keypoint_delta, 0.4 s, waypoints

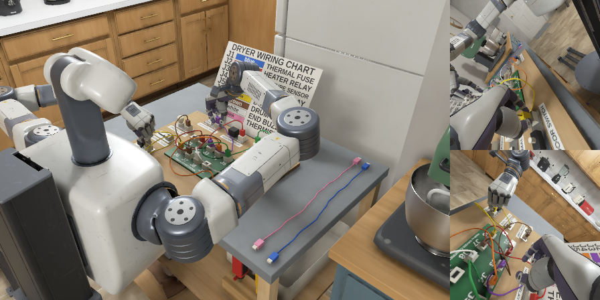R -36 665 1123, 0 100 0, -71 0 71, 11, tips 15 29 124, 15 65 125, 7 44 74, -10 40 66, -21 39 60. L -280 741 1122, 23 97 8, -73 12 68, 1, tips 14 -36 124, 16 -60 125, 7 -45 63, -10 -43 56, -22 -42 51. Base. Camera 789, -1 57 82, 100 2 0

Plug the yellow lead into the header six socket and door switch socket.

R501501503497501502503501495t500499500i500500500m500500500l500500500 L502510504504500493496501499t506468485i505531485m500500500r500500500l500500500 B500500500
